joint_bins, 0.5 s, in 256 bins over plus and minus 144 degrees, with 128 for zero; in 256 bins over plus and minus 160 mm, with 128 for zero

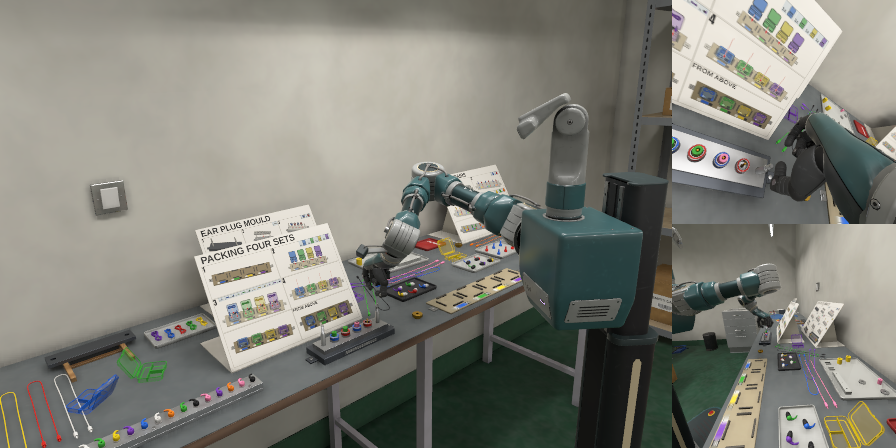R joints 114 56 -118 131 67 -105 137, 434 -250 110, 3 -3 -100, 41 -91 4, 14, tips 18 26 107, 17 67 107, 7 44 74, -10 40 66, -21 39 60. Torso joints 605. Base. Camera 542 991 668, -1 -96 -27, -100 2 -5

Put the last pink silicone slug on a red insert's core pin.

133 146 124 125 121 128 114 38 128 128 128 128 128 128 128 128 128 128 128 128 128 128 128 127 128 128 128
